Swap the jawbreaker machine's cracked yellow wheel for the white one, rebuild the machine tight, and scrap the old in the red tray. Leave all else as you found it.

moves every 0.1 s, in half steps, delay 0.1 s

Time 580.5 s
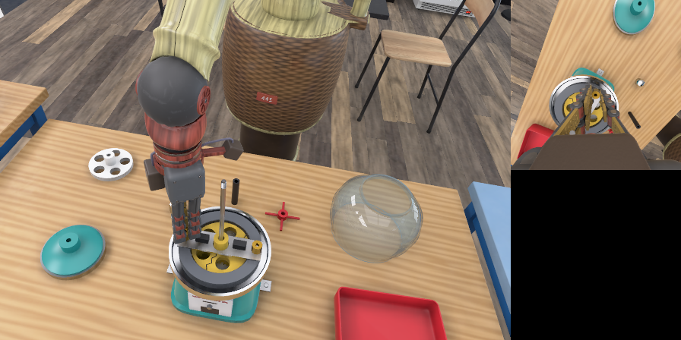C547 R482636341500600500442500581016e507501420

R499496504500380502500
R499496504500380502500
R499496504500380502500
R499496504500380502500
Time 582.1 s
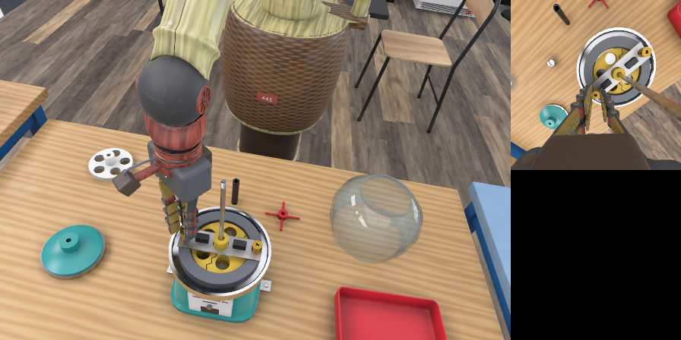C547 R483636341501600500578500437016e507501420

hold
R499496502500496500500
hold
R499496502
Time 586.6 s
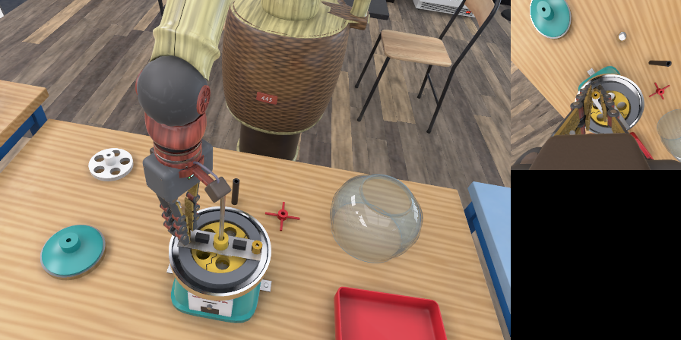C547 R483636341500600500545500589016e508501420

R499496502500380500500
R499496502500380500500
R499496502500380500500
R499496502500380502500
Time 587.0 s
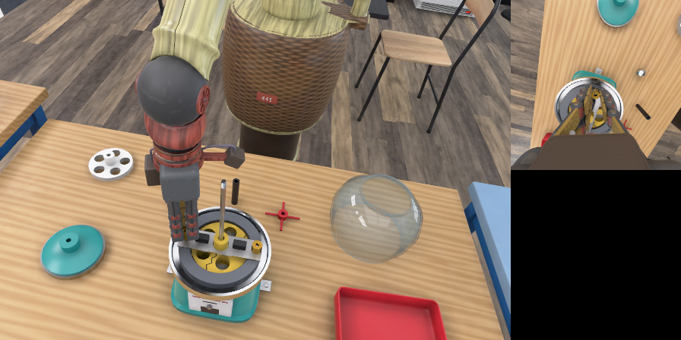C547 R482636341500600500471500596016e507501420

R499496502499380502500
R499496502500380502500
R499496502500380502500
R499496502500380502500
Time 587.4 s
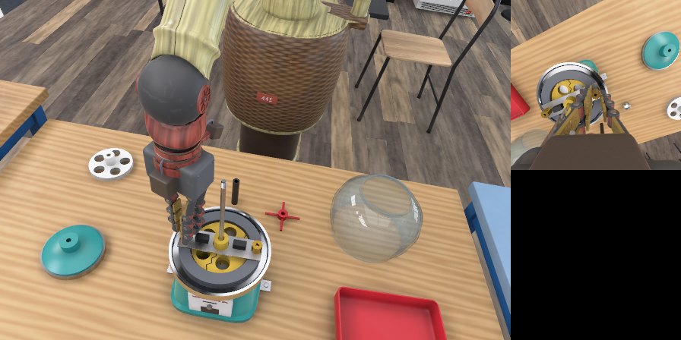C547 R482636341500600500408500539016e507501420

R499496502500380502500
R499496502500380502500
R499496502500380502500
R499496502500380502500
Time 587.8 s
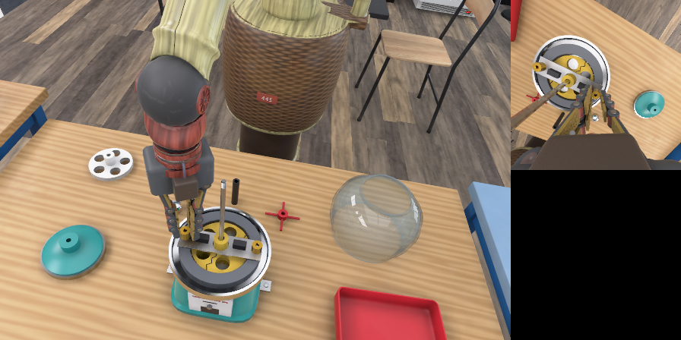C547 R482636341500600500416500446016e507501420

R499496502499380502500
R499496502499380502500
R499496502500380502500
R499496502500380502500
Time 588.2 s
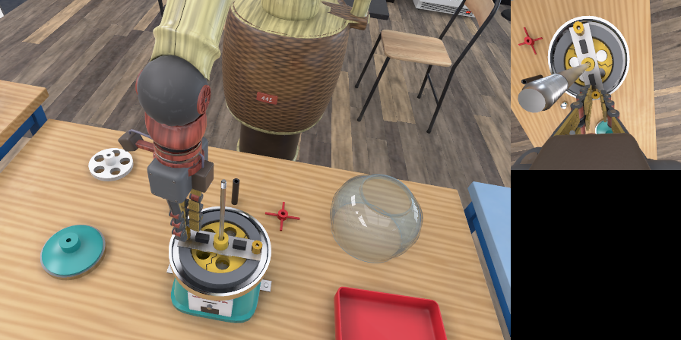C547 R483636341500600500488500401016e508501420

R499496502500380500500
R499496502500382500500
R499496502499396502500
R499496502499416502510
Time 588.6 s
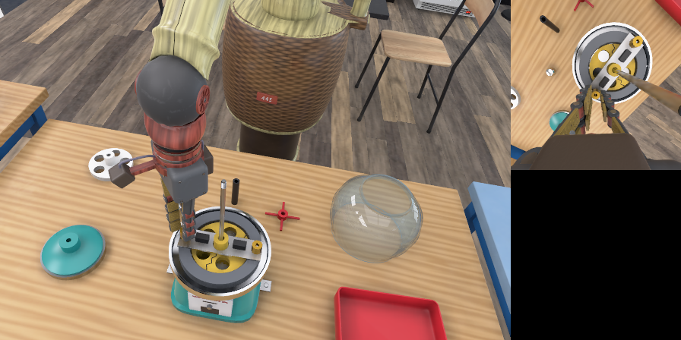C547 R483636341501600500567500426016e507501420

R499496502500450502508
R499496502500480500500
hold
hold
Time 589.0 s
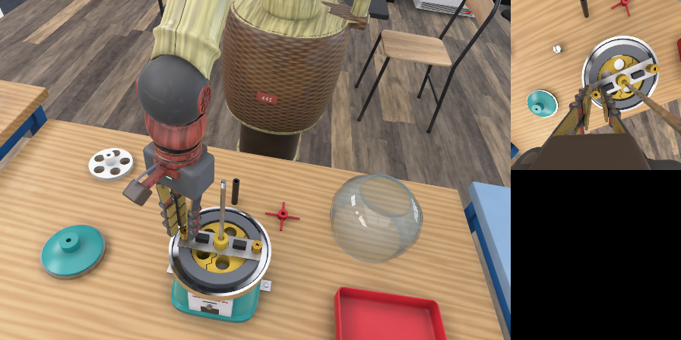C547 R483636341500600500587500450026e507501420

hold
hold
R499498502
hold
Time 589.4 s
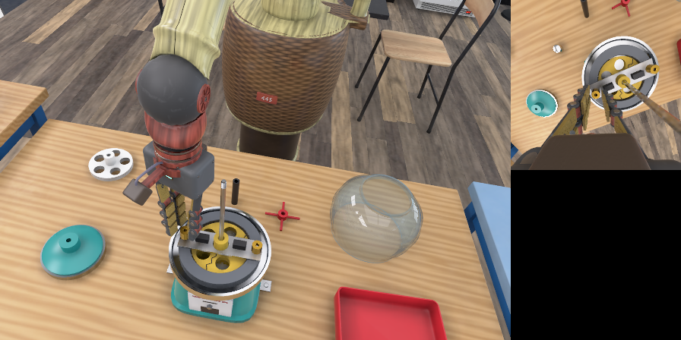C547 R483636341500600500586500450024e507501420

hold
hold
R500496502500534500500
R500496502500570500500
R499496502500598500500
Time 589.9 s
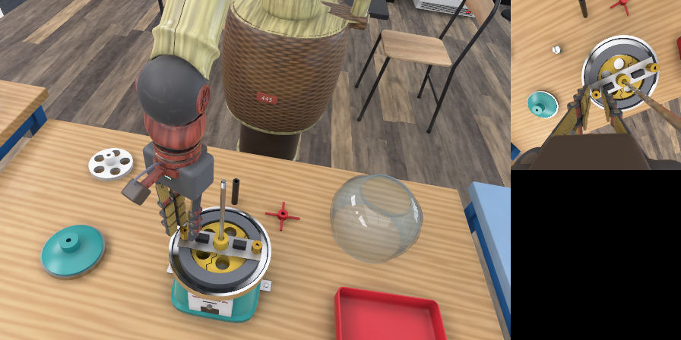C547 R482636341500600500582500442024e507501420

R499498502500614500500
R499498502500620498500
R499498502500622498500
R499496502500622500500
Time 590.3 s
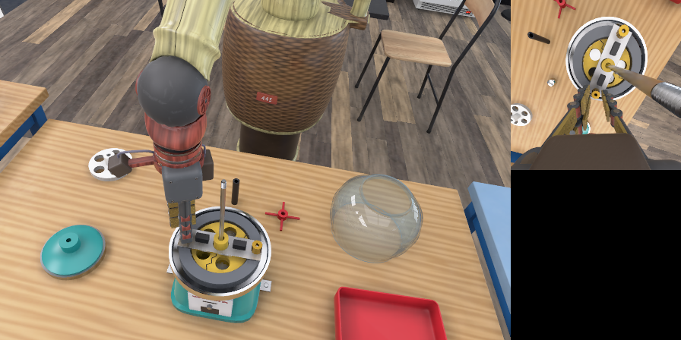C547 R482636341500600500506500400024e507501420

R499496502500622500500
R500496502500622500500
R499496504500622498500
R499498502500622498500
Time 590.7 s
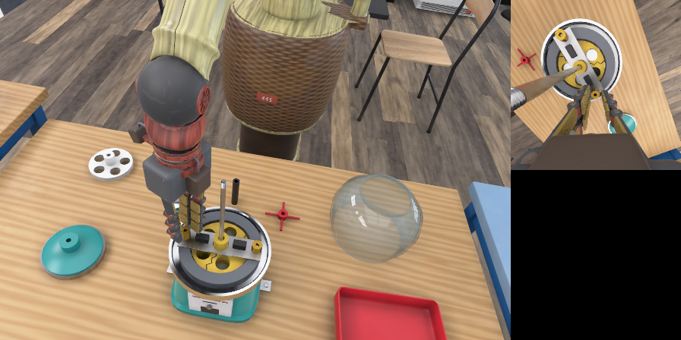C547 R482636341500600500426500432024e507501420

R499498502500622500500
R499498502500622500500
R501496504500622500500
R501496504500622498500
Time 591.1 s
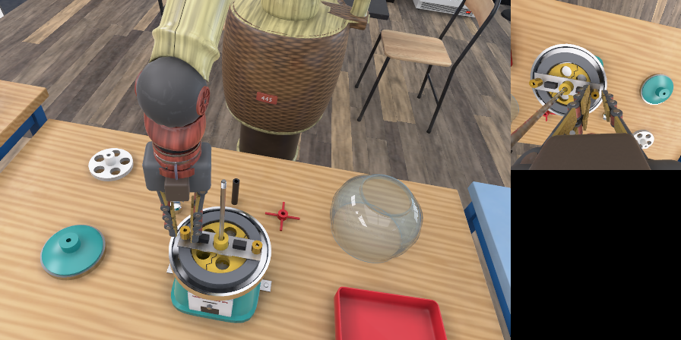C547 R482636341500600500401500514024e507501420

R501496504498622499500
R499496502500622500500
R499496502500622498500
R500498502500622498500
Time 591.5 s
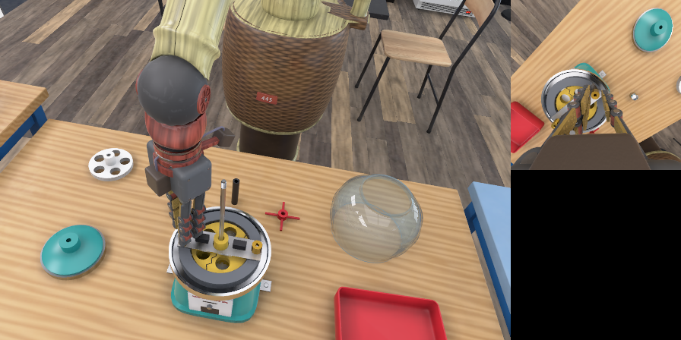C547 R482636341500600500440500580024e507501420

R501498504500620498483
R500496502500606500500
R499496502500586500500
R500496502500550500500
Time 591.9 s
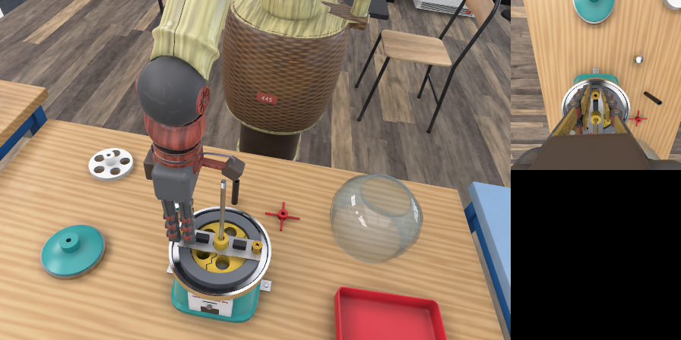C547 R482636341500600500519500598024e507501420

R499498502500514500500
R499496502498472500500
R499496502498438500500
R499496502500412500500
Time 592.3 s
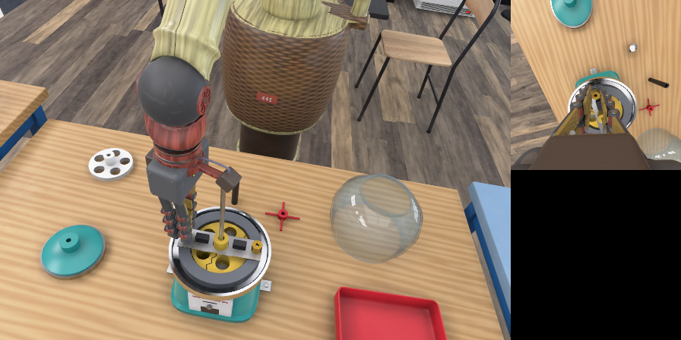C547 R482636341500600500527500596018e507501420

R499496502500394502500
R499496502500386502500
R499496502500386502500
R499496502500386500500
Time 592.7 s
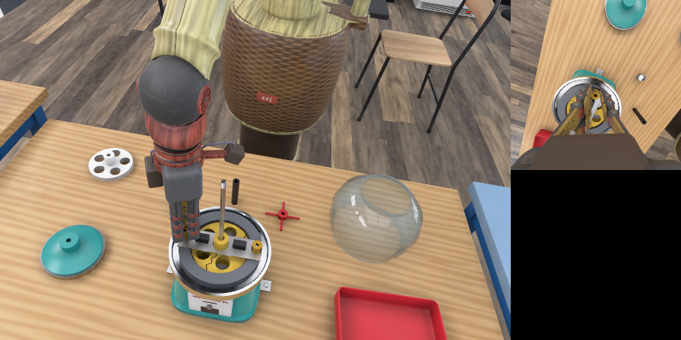C547 R482636341500600500453500588017e507501420

R499496502500386500500
R499496502500386502500
R499496502500386502500
R499496502500384502500
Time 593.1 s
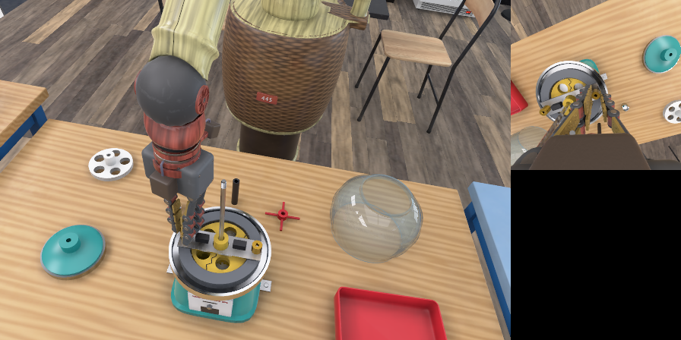C547 R482636341500600500406501535017e507501420

R499496502500384502500
R499496504499386502500
R499496504499386502500
R499496502499386502500
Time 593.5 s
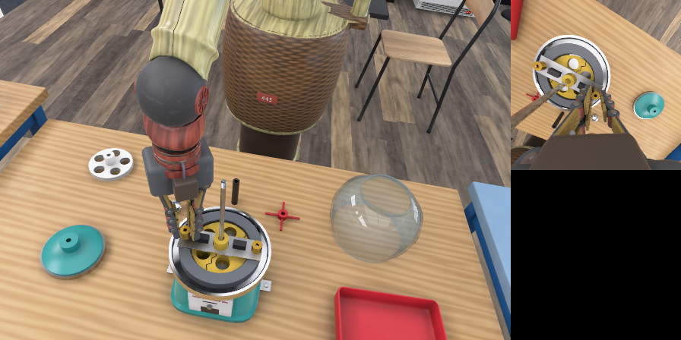C547 R483636341501600500416500445017e507501420

R499496502500386502500
R497496503500384502500
R497496503499384502500
R497496503499386502500
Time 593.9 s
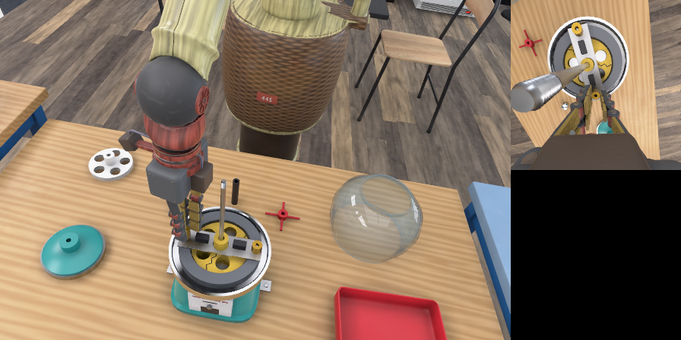C547 R483636341501600500485500401017e507501420

R499496502499386502500
R499496502499386502500
R499494502499390502500
R499492502500414500500
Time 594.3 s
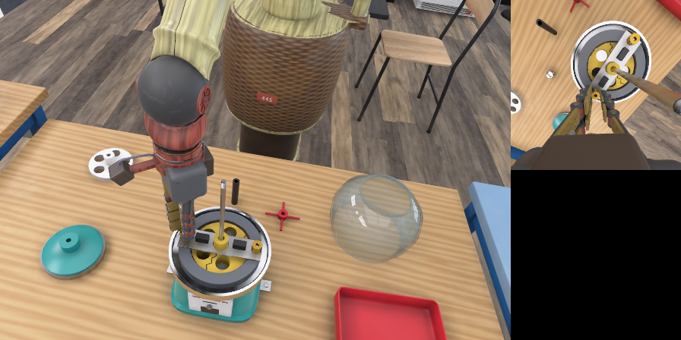C547 R483636341500600500554500416017e507501420

R499490502500444500500
R499492502500472500500
hold
R499496502
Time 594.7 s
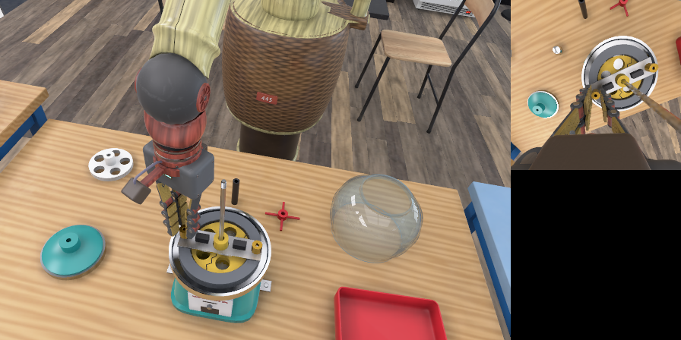C547 R483635341500600500586500449017e508501420

hold
R499494502
R499486502
R499474502
R497458505498504500500
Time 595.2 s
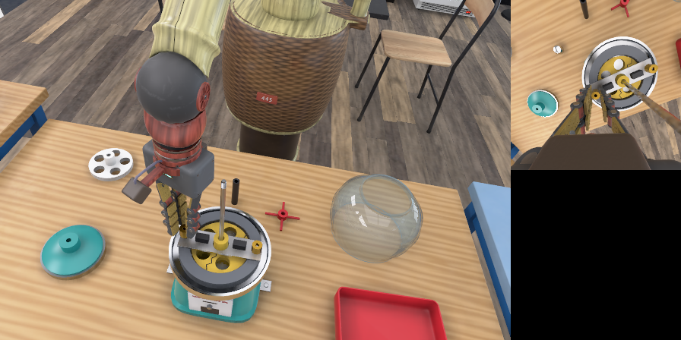C547 R483634341500600500586500449017e508500421

R494452510500512500500
R487460513500524500500
R479478517500536500500
R472494521500552500500
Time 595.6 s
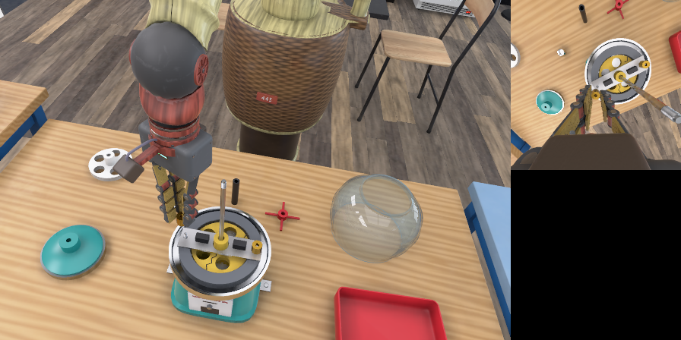C547 R481626342500600500579500439017e507495425

R467502526500566500500
R461514534500580498500
R457520537500592498500
R456528537500600500500
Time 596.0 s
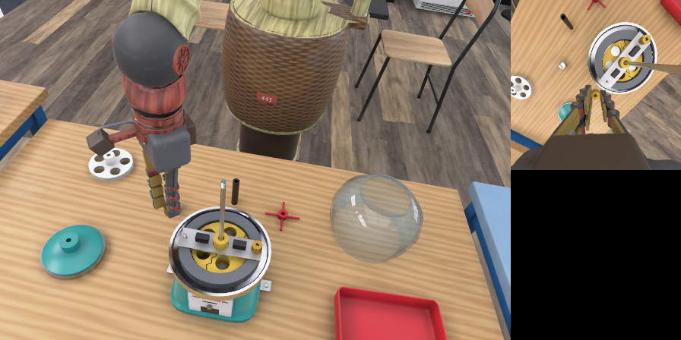C547 R475627347500600500546500411017e504494426

R457534535500602500500
R463542534500604500500
R468548530500606500500
R473552525500606500500
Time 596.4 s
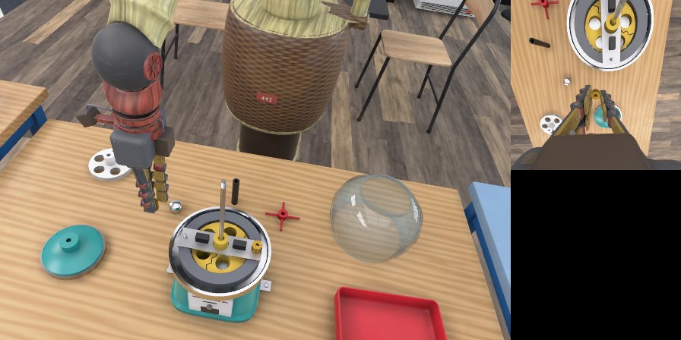C547 R465636355500600500465500406017e498498427

R474554521500604500500
R476556520500602500500
R478554522500600500500
R482548519500590500500
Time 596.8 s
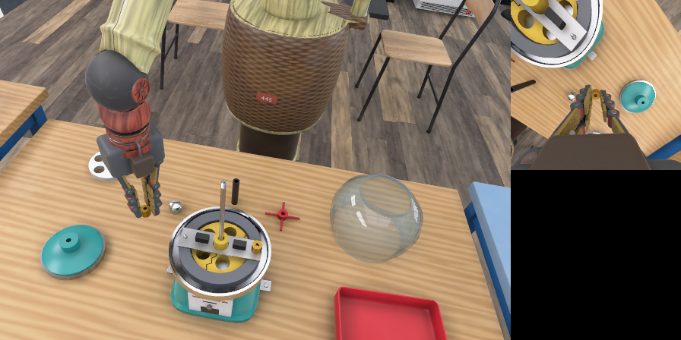C547 R459649359500600500410500456017e493506425

R483540514498578500500
R487532513498562500500
R490528511498550500500
R494534508500532500500
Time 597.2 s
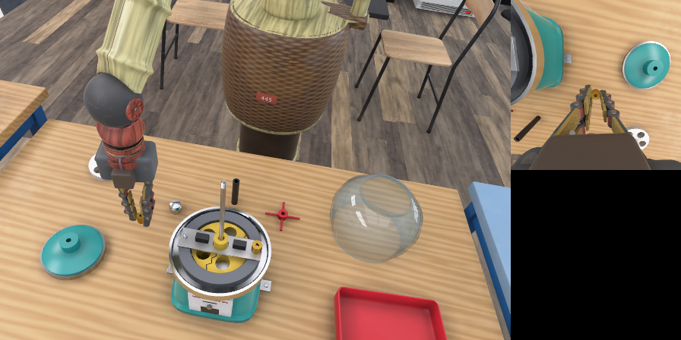C547 R456657362500600500400500507017e490511424

R498544507500518500500
R500544502500508500500
R502536501
R502526501
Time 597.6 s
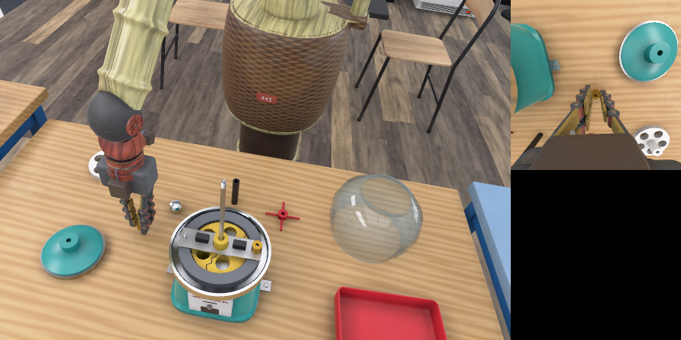C547 R455667362500600500402500520017e488517421

R501518504
R500506502
hold
hold
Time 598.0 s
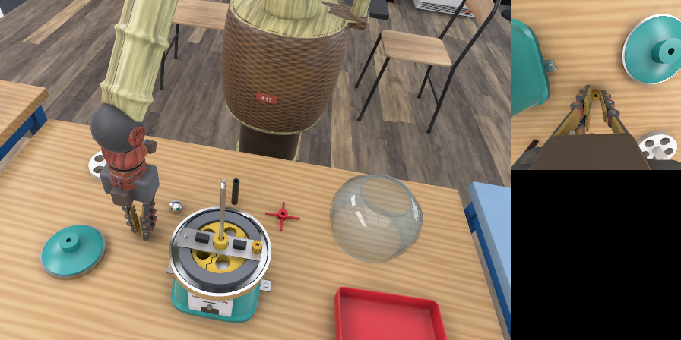C547 R455670362500600500402500520017e488519421

R500500502500500500513
hold
hold
hold
hold
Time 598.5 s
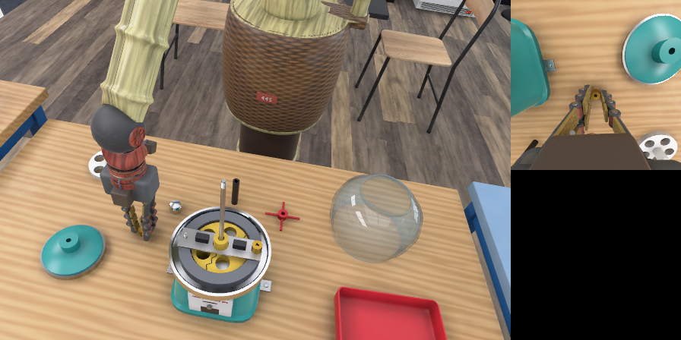C547 R455671362500600500402500520026e487520421

R502494501
R502488501
R502478501
R502458501500504500500
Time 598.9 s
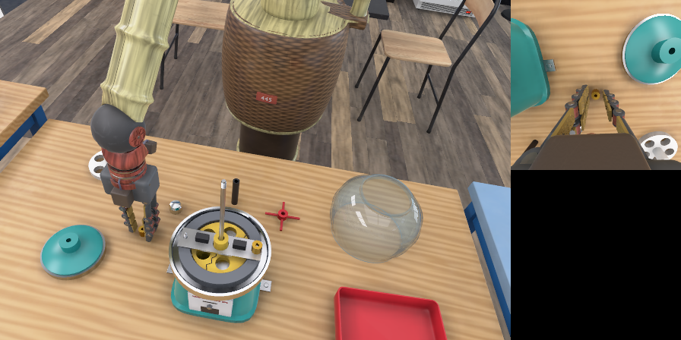C547 R455670362500600500402500520030e488519421

R507436502500508500500
R517424504500520500494
R530422507500536500500
R543420508500554500500
